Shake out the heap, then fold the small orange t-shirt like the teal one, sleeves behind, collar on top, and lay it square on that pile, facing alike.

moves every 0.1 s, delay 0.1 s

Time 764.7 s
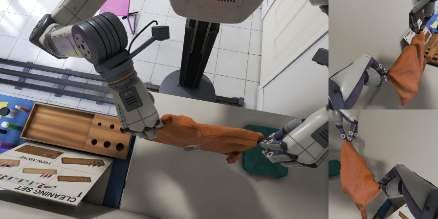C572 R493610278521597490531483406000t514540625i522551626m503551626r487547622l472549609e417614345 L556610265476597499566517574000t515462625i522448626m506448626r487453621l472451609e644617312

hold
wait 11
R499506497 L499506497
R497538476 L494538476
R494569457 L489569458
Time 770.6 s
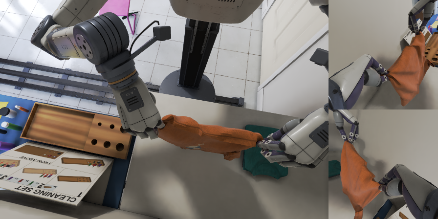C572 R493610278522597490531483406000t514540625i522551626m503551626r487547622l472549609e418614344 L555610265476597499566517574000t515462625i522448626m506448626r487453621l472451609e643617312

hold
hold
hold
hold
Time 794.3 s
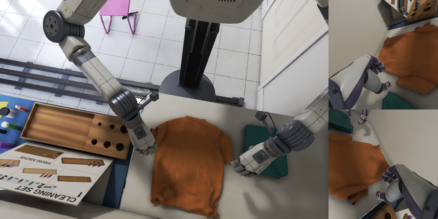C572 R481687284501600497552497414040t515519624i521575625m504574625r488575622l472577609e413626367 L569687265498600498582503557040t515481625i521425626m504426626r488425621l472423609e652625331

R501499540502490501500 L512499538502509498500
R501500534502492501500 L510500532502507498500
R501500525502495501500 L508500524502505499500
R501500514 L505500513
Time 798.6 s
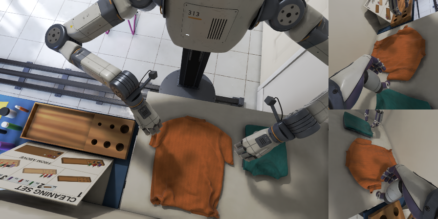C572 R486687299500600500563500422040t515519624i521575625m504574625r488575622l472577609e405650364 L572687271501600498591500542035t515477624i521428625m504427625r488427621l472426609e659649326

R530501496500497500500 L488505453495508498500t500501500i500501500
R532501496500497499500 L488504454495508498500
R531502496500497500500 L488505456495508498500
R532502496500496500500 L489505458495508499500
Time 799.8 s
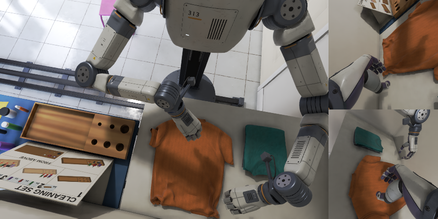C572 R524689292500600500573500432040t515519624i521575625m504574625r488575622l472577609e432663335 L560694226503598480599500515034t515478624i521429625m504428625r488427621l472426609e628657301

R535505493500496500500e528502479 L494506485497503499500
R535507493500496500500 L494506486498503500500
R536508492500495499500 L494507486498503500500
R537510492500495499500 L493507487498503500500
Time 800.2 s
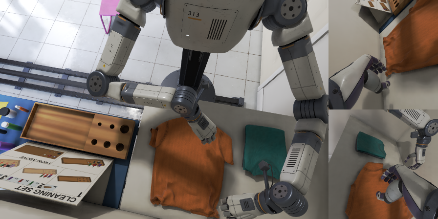C572 R538691290500600500577500437040t515519624i521575625m504574625r488575622l472577609e444664327 L557696220502597478599500511034t515478624i521429625m504428625r488427621l472426609e622657298

R537512491499495500500 L493507489498503500500
R537513491499496500500 L494507491498502500500
R538514491499495500500 L494507492498502500500
R536514491500495499500 L495507494
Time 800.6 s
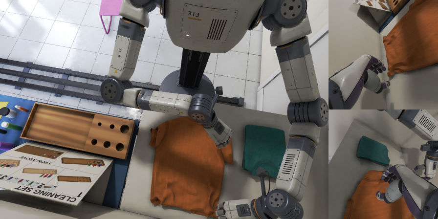C572 R553696286500600500581500442040t515519624i521575625m504574625r488575622l472577609e457666323 L554699216501597475600500507034t515478624i521429625m504428625r488427621l472426609e617657296

R533513492500496500500 L495506496499501500500
R527511493500497500500 L496505498
R521508495499497500500 L497504499
R511505497
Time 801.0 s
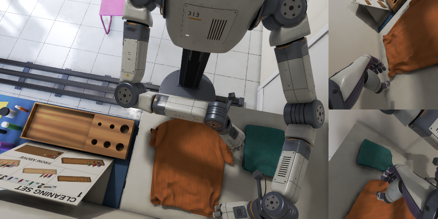C572 R565701283499600501584501446040t515519624i521575625m504574625r488575622l472577609e468666320 L553701214501597474600500506034t515478624i521429625m504428625r488427621l472426609e615658296

L499501500500501500500
hold
hold
hold
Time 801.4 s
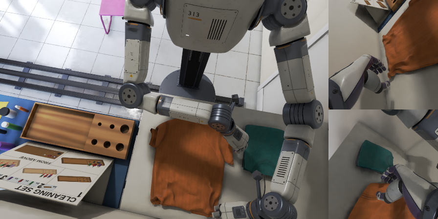C572 R567702282500600500585500448040t515519624i521575625m504574625r488575622l472577609e469666320 L552702214501597474600500505034t515478624i521429625m504428625r488427621l472426609e614658295

R503504498500495499500t500505500i500496500m500496500r500495500l500496500 L496505499502501500500t500498500i500502500m500501500r500504500l500504500
R506510495500490499500 L492510498504503500500t501488498i500507499m500504499
R508517493500486500500t500504500i500496500l500496500 L489518497505504499500t500496500i500502500m500501500
R508521493500485500500t500503500i500499500m500499500 L490522496505505499500t501486497i500508498m500505499
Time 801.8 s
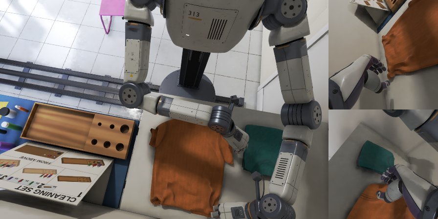C572 R569704281500600500589499455033t515523624i521571625m504571625r488571622l472574609e470666320 L550704214500597477600500502025t516472623i521433625m504430625r488431621l472429609e609657294

R506524495500487500500t501508499i500497500m500498500 L492526498504504500500t499500500i500501500m500501500
R504524498500491500500t500502499i500499500m500499500 L496525500503503500500t500492498i500506499m500503499
R501522500500495500500t500498500 L499523501t499508502i500496501m500499501
R500517501m500501500 L500517500
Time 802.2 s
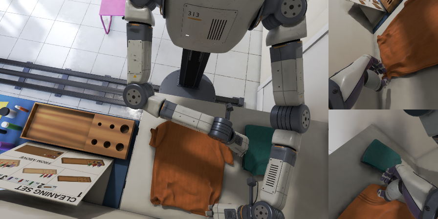C572 R571714280500600500595500470026t516528624i521569625m504569625r488570622l472573609e473668321 L548714213500598483600500497016t516466622i521437624m504433624r488431621l472429609e601657292

R499510500 L499510500m500499501
hold
R500500500
hold
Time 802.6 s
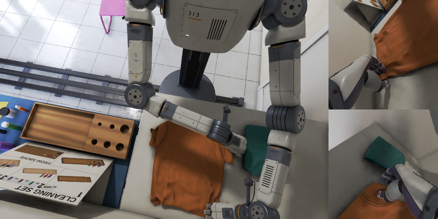C572 R571717280500600500596500470030t515524624i521570625m504570625r488570622l472573609e473669321 L548718213500598482600500497027t515474624i521433625m504432625r488431621l472429609e599658292

hold
R500501500 L500501500
R500502500 L500502500
R500503500 L500503500
R500503500 L500503499
R500503500 L500504499
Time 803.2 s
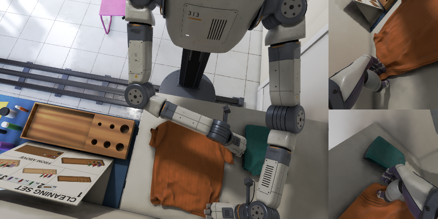C572 R571718280500600500596500470031t515524624i521570625m504570625r488570622l472573609e474669321 L548718213500598482600500497027t515474624i521432625m504432625r488431621l472429609e599658292

R500503500 L500504499
R500503500
R500504500 Li500499501
hold
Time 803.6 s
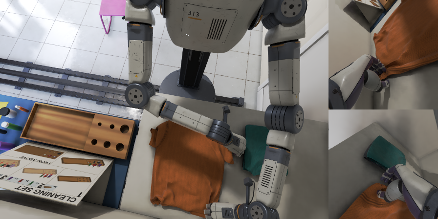C572 R571718280500600500596500470030t514524624i521570625m504570625r488570622l472573609e474669322 L547719213499598482600500497026t515474624i521433625m504432625r488431621l472429609e598658292

hold
Li500498501
Rt501499500
Rt501499501 Li501497501
R500503499
hold
Li500497500
Rt501505500i500496500m500496500r500494500l500495500 Lt500495500i500505500m500505500r500504500l500505500
R498504499t501506500 L500505500
R497503500m500496500r500494500l500495500 L499504500t500495500m500506500r500504500l500505500
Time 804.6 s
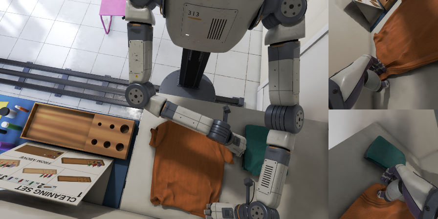C572 R571718280500600500596500470028t515525625i521568625m504568625r488567622l472570610e474669322 L547718213499598482600500497023t515472624i521435626m504434626r488433621l472432609e598658292

Rt500506499i500496500m500495500r500494500l500494500 Lt500496500i500506500m500506500r500504500l500505500
R498503500t500505499r500494500l500494500 L500505500t500496500i500506500m500506500r500504500l500505500
R498503500t500505500i500496500m500495500r500494499l500494500 L500505501t500496500i500506500m500506500r500504500l500505500
R497503500i500496500m500495500r500494499l500494500 L499505501t500495500i500506500m500506500r500504500l501505500
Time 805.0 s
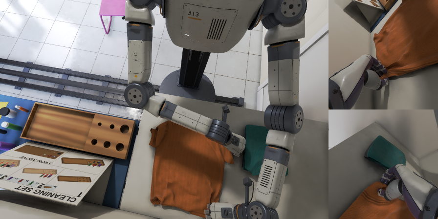C572 R570718280500600500596500470017t515531624i521563625m504563625r488560622l472563610e473669322 L547718213499598482600500497010t515467624i521442626m504441626r488438621l472438609e598658292

R497503499t500503500i500496500m500495500r500494500l500494500 L500504501t500495500i500505500m500506500r500504500l501505500
R497504499t500505500i500496500m500495500l501494500 L500505501t500495500i500506500m500506500r500504500l500505500
R497503500i500496500m500495500r500495500l501494500 L500505500t500495500i500506499m500506499r500504500l500505500
R497503500t500504500i500496500m500495500r500494500l500494500 L500505500t500494499m500506499r500504500l500505500
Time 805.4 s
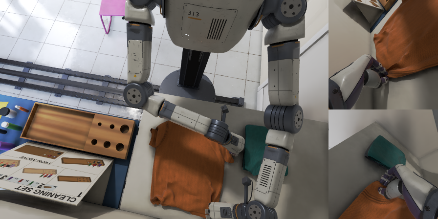C572 R569718280500600500596500470008t515535624i521559625m504557625r488553622l472556610e472670322 L546718213499598482600500497000t515463625i521449626m504448626r488443621l472444609e598658292

Rt500505500i500495500m500495500l500494500 L500505500t500493499i500501499m500505499r500505500l500505500
Rt500505500i500495500m500495500r500496500 Lt501483494i499509497m500505498r500509500l500505500
R499504499t500505500i500495500m500494500 Lt503469486i498516493m501508495
R499504499i500494500m500494500 Lt505460479i498522490m501511494r500505500
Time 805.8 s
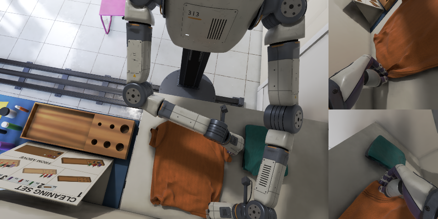C572 R568718280500600500596500470000t515538625i521554626m504552626r488548622l472549610e471670322 L546719213500598482600500497000t515462625i521450626m503451626r488450622l472450609e598658292

Rt500502499i500493499m500495499 Li497520490m502511494
Rt500504499i500495499m500497499
Rt501519493i499491496m501494496 Lm503513493
Rt503532486i498485493m501490494
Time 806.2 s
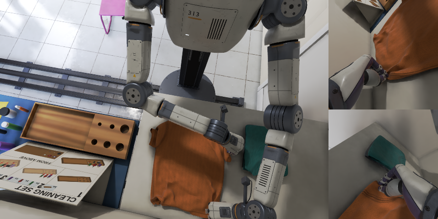C572 R568718280500600500596499470000t515537625i521551626m504550627r488547622l472549610e471670322 L546719214500598482600500497000t514455623i522454624m507448627r488453622l472451609e598658292

Rt505541479i498479490m501488493
Lt506468482
hold
hold
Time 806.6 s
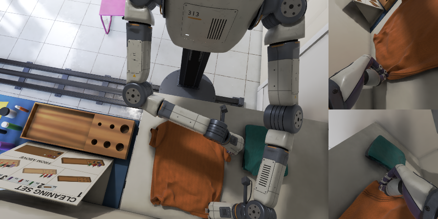C572 R568718280500600500596500470000t516540625i520552626m507551627r488547622l472549610e471670322 L546719214500598482600500497000t513454623i522454624m505448627r488453622l472451609e598658292

R498500500 L500501500
R497497500500499499500 L499498500500501499500
R496491500500499498500 L498494500500501498500
R495486500 L497490501
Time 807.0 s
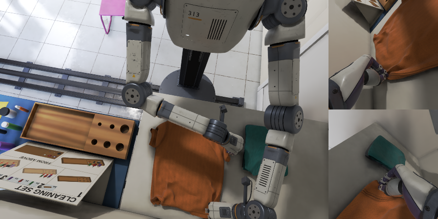C572 R567717280501600500596499471000t517540625i520552626m508551627r488547622l472549610e470670322 L545718214501598482600499497000t513454623i522454624m505448627r488453622l472451609e598658292

R494483501500500498500 L496487501499500498500
R495484501500500498500 L496486501499500497500
R496486501500500498500 L497488500
R497490500 L498492500
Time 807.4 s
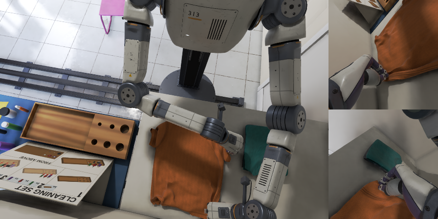C572 R566710281504600499596496471000t517540625i520552626m508551627r488547622l472549610e467668322 L544713214504598481600495497000t513454623i522454624m505448627r488453622l472451609e599657292

R498495500500500499500 L499496500
L500498500
hold
hold
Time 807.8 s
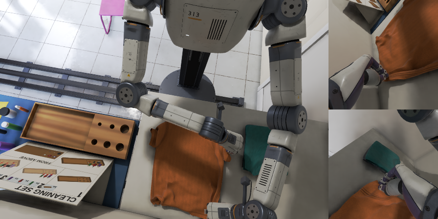C572 R565709281505600499596495471000t517540625i520552626m508551627r488547622l472549610e466668322 L544712214504598482600495497000t513454623i522454624m505448627r488453622l472452609e599657292

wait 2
R498496501499500499500 L498498500499500499500
R495492502498500497500 L496496501499500498500
R491488503498500495500 L494493501499500496500
R488486503498500494500 L492492502499500495500
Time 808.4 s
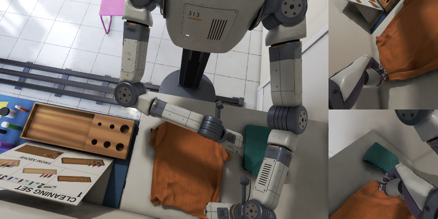C572 R564707281508600498595491471000t517540625i520552626m508551627r488547622l472549610e462668323 L543710214507598481600493497000t513454623i522454624m505448627r488453622l472452609e599656291

R486486503498500493500 L490491502499500494500
R485489504498500492500 L489493502499500494500
R483493504497500491500 L488494502498500494500
R483496504497500491500 L487498503498500493500
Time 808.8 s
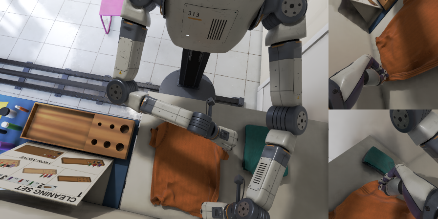C572 R558702283519598494594480472000t517540625i520552626m508551627r488547622l472549610e454670327 L539707215514597479599485497000t513454623i522454624m505448627r488453622l472452609e597654290

R481500504497500490500 L487501503499500492500
R480503504497500490500 L487503503499500492500
R479507504497500489500 L486504503499501492500
R479508504497500489500 L486505503499501491500
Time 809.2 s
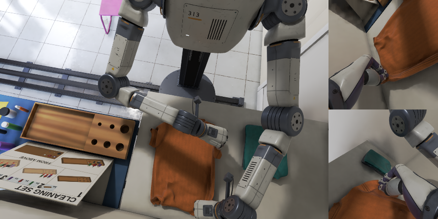C572 R551702284532594490590467473000t517540625i520552626m508551627r488547622l472549610e444674336 L534708216525594477597474497000t513454623i522454624m505448627r488453622l472452609e591652289

R480509504497500489500 L487505502499500491500
R481510504497500490500 L488505502499500492500
R483512504497500491500 L489506502499500493500
R485513503498500491500 L490508502499500494500
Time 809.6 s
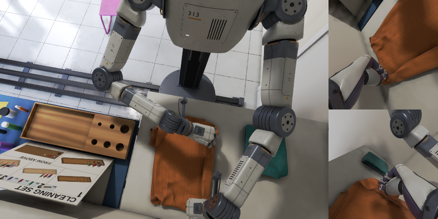C572 R544706286545588486585453475000t517540625i520552626m508551627r488547622l472549610e437677345 L530710217535591476593463497000t513453623i522454624m505448627r488453622l472452609e583650289

R486514503498500492500 L491509502499501494500
R488514502498500493500 L492509502499501495500
R491513502498500494500 L493507501499501496500
R494510502499500496500 L496506501499500497500
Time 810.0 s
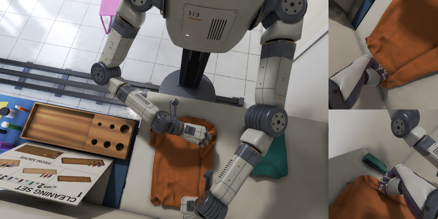C572 R540711286553583483580444476000t517540625i520552626m508551627r488547622l472549610e435681353 L527713217541588475590457497000t513453623i522454624m505448627r488453622l472452609e577650289

R497506501499500498500
Re499500501
hold
hold
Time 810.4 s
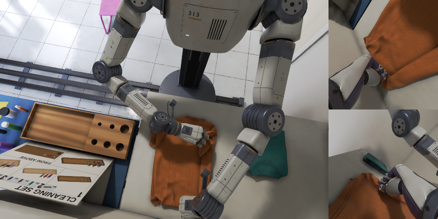C572 R539712286555582483578443477000t517540625i520552626m508551627r488547622l472549610e435682355 L527714217542587474590456497000t513453623i522454624m505448628r488453622l472452609e576650290

L499500500
hold
hold
hold
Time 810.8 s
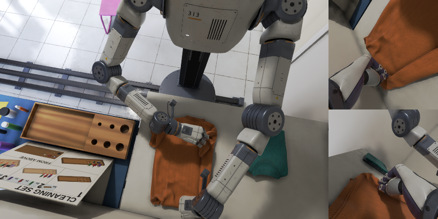C572 R539712287555582483579443476000t517540625i520552626m508551627r488547622l472549610e435682355 L526714218542587474590456497000t513453623i522454624m505448628r488453622l472452609e576650290

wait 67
R498500500 L499501500
R496500501 L497501501
R494501502 L494501501
R492501502 L492501502
R491501502501500499500 L490501502
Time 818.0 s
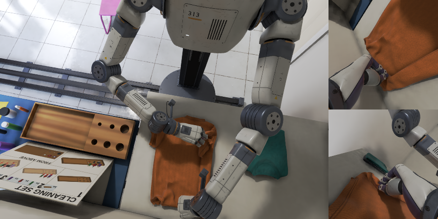C572 R537713287554582483579443476000t517540625i520552626m508551627r488547622l472549610e433682356 L524714218542587474590456497000t513453623i522454624m505448628r488453622l472452609e574650290

R490500502 L490501502500500501500
R491501502 L490501501
R491501502 L492501501
R493501502 L493501501
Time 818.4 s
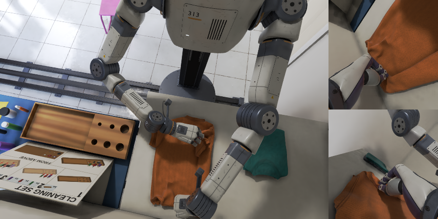C572 R533713288555582484578442476000t517540625i520552626m508552627r488547622l472549610e432682358 L521715218541587474590456497000t513453623i522454624m505448628r488453622l472452609e570649291

R494500501 L495501501
L497500501
R499500500
hold
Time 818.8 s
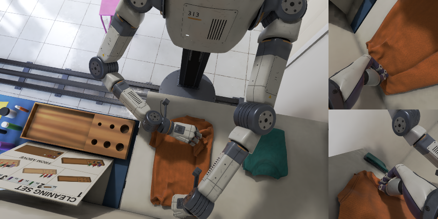C572 R532713288555582483578442476000t517540625i520552626m508552627r488547622l472549610e431682359 L519715219541587474590457497000t513453623i522454624m505448628r488453622l472452609e569649291

hold
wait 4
Rt502531484i499484493m497489494r500503500l499503500 Lt505476487i498511494m499511493r499497500l499497501
Rt500510494i500499497m497501496r499510500l498513501 Lt503497497i499496500m499498497r499489501l499488501
Rt499489499i501512500m497514498r499519501l499518500 Lt502519502i501480502m500488499r499481500l499480501
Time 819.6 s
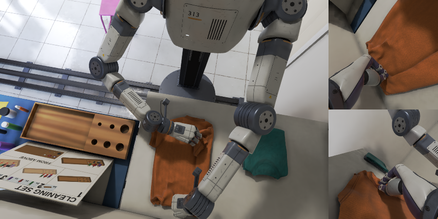C572 R532713288555582483578442476000t515540625i518552626m506552627r488548622l472550610e431682359 L519715219541587474590456497000t512453623i520453624m503447627r487452622l472450610e569649291

Rt500484500i503516500m499514499r500515500l500518500 Lt503524503i501479502m501485499r500485500l500480500
Rt500480501i502517500m499515500r501508499l501509499 Lt504526503i500485501m501485499r501492499l501489499
Rt500489501i501509500r501507499l501506499 Lt501511500i500492499m500492499r501493500l502495499
Rt500497500i500502500 Lt500502499i500497499m500498499l501498499
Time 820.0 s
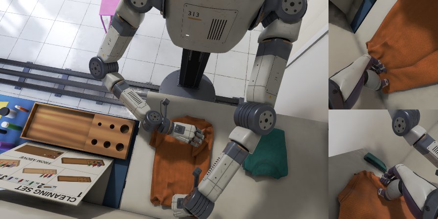C572 R532713288555582483578442476029t515525624i521569625m504567625r488564621l472569610e431682359 L519715219541587474590456497029t515476625i521433626m504431625r487435622l472430610e569649291

Lt500498500m500501500
hold
hold
hold
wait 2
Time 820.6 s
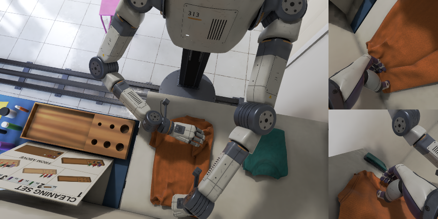C572 R532713288555582483578442476031t515524624i521569626m504570625r488570621l472571609e431682359 L519715219541587474590456497030t515476625i521431625m504430625r488430622l472428609e569649291

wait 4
R497495500500499502500 L498496501500500501500
R494489501501499504500 L496491503500499503500
R492481501501500506500 L496483504500499506500
R491477502502501508500e482473485 L497478505501499508500
R493473501504501511500e482469480 L500474505501498511500e531501495
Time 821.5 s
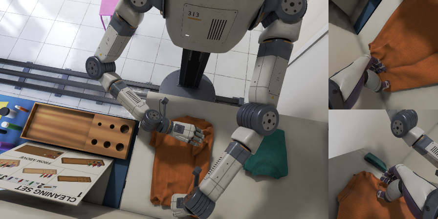C572 R529708289551585485581447476031t515524624i521569626m504570625r488570621l472571609e426675356 L518711220537589475592461498030t515476625i521431625m504430625r488430622l472428609e575650290

R494472501504503513500 L502474505500496512500
R496476501504504513500 L505477504500495512500
R498481500503504510500 L504482503500496510500
R499490500503502506500 L502490502500497506500
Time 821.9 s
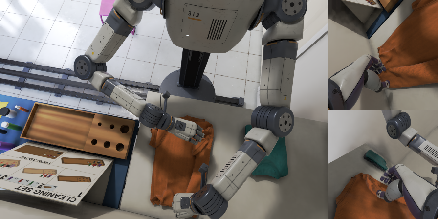C572 R526699289535593487588463470031t515524624i521569626m504570625r488570621l472571609e422666349 L518701222524594476597476502030t515476625i521431625m504430625r488430622l472428609e587652289

R500496500 L500496501
hold
hold
hold
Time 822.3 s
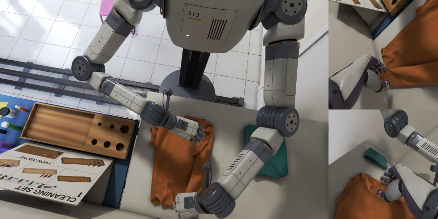C572 R526697289532594489589466468031t515524624i521569626m504570625r488570621l472571609e422665347 L518699222521595477598479504030t515476625i521431625m504430625r488430622l472428609e589652289

R491498502500501501500 L505498504501499501500
R480496504501502502500 L509495508501498502500
R467494506501504504500 L516492514502497503500
R460493508502504505500 L519490519502496504500
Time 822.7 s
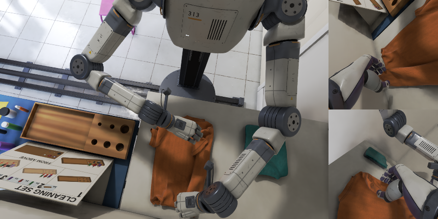C572 R521696290530595489589468467031t515524624i521569626m504570625r488570621l472571609e418662351 L521698224520595478598481506030t515476625i521431625m504430625r488430622l472428609e594654290

R456492508502505506500 L523490524503496504500
R456492507503505506500 L523490527503496505500
R461493505503505506500 L522491528504496505500
R467495502503505505500 L520492530504496505500
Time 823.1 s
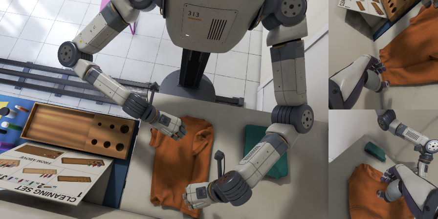C572 R504693293522597490588476460031t515524624i521569626m504570625r488570621l472571609e409655360 L529694234515597482599487511030t515476625i521431625m504430625r488430622l472428609e609658294

R476496499503505505500 L517493532503497504500
R483498495502505505500 L515494534503497504500
R487500486501505506500 L514495538504498504500
R488501476500505506500e504495486 L515496542504498504500
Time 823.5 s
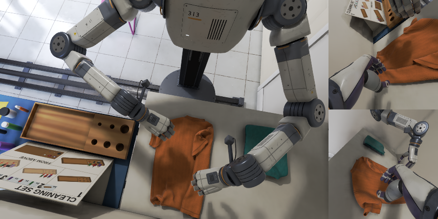C572 R495692292515599491587483453031t515524624i521569626m504570625r488570621l472571609e407651362 L536691247510599486599492515030t515476625i521431625m504430625r488430622l472428609e622661300

R488500465499505506500 L515497544504498504500
R488500459498505506500 L514497545504498504500
R487500454497505507500 L513497544504499504500
R487500452497504507500 L511497540503499504500e527497518
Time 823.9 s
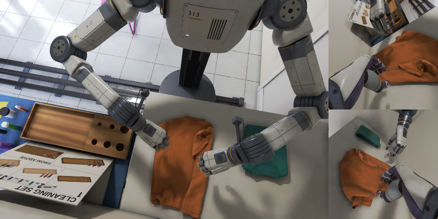C572 R489692278506599489584489447031t515524624i521569626m504570625r488570621l472571609e410651353 L541690265505599491599497517030t515476625i521431625m504430625r488430622l472428609e634663308

R489499451497503507500 L509498534503500503500e522497515
R490500453497502506500 L506500529504500502500
R492502454497501506500 L498501523504501501500
R493505454497500506500 L488501520504501500500
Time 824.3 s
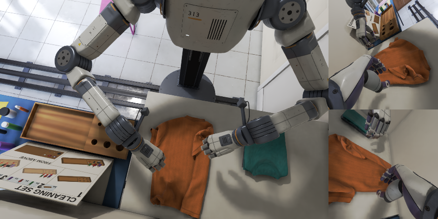C572 R485692260497599486583495444031t515524624i521569626m504570625r488570621l472571609e417650342 L544689278501600495598500517030t515476625i521431625m504430625r488430622l472428609e640662313

R494509453496500506500 L476502519503502500500
R495511452496500505500 L467504520503503500500
R496512457497500504500 L461505519502504501500
R498510464497500504500e523497479 L458505517502504501500
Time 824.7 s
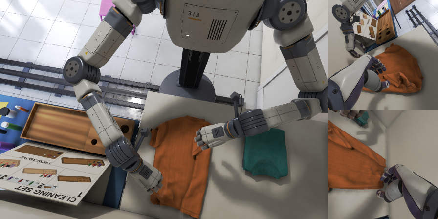C572 R482695241490598482583499445031t515524624i521569626m504570625r488570621l472571609e428651331 L534690286501600499599499514030t515476625i521431625m504430625r488430622l472428609e631667309

R499509475e516497486 L460505513501503500500
R500507484497500502500 L461505510500503500500
R500507491 L462506509
R501506493 L461507509500502500500
